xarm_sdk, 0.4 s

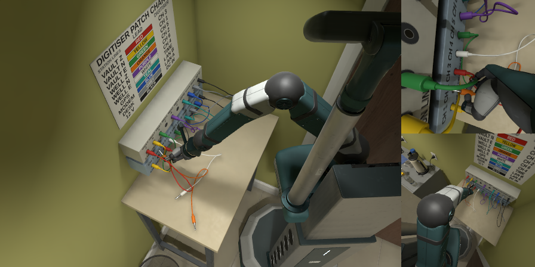R 169 622 981, -20 90 -38, 44 -26 -86, 1, tips 14 35 106, 19 56 108, 6 45 63. Base. Camera -418 452 2004, 57 2 -82, -3 -100 -4
arm.set_servo_cartesian([169.3, 622.0, 981.3, -113.8, -20.2, 20.9])
arm.set_gripper_position(8)
arm.move_thumb(14.0, 34.8, 106.2)
arm.move_index(19.4, 56.5, 107.9)
arm.move_middle(6.4, 45.0, 63.1)
base.move(0.0, 0.0, 0.0)

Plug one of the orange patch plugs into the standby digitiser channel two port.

arm.set_servo_cartesian([172.0, 629.1, 981.8, -101.2, -16.1, 7.1])
arm.set_gripper_position(4)
arm.move_thumb(19.5, 52.2, 96.4)
arm.move_index(21.7, 40.4, 97.7)
arm.move_middle(6.4, 45.2, 63.8)
